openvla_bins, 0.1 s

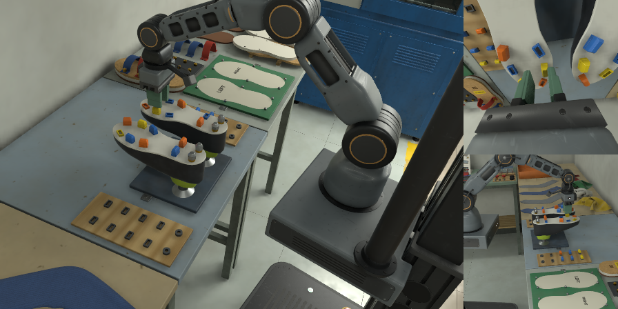R -196 -149 1126, -10 76 65, -35 58 -73, 26. Base. Camera 830, 10 -75 -65

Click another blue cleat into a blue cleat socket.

140 117 138 129 110 113 71 128 128 128
